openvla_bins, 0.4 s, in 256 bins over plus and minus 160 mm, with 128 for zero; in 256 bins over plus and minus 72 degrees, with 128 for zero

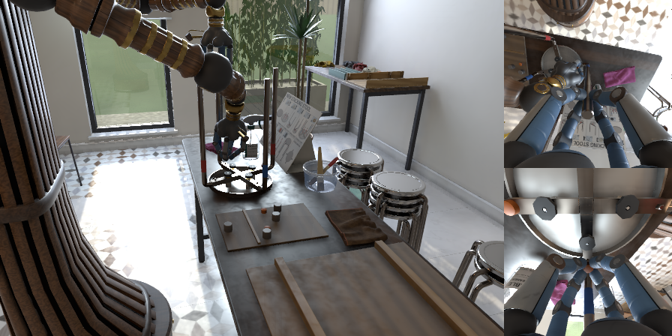R -105 -54 1591, -15 81 56, -97 -24 8, 15, tips 0 -17 178, 17 0 179, 0 18 178, -17 0 178. L -140 -378 1506, -1 92 40, -94 -15 30, 14, tips 0 16 179, 17 0 179, 0 -17 180, -17 0 179. Base. Camera 685, 1 -92 -40

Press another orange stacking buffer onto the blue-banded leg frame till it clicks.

123 129 136 129 128 128 0 128 128 128 128 128 128 128 128 128 128 128 128 128 128 128 128 128 128 0 128 127 128 126 127 127 128 129 127 130 128 127 128 128 128
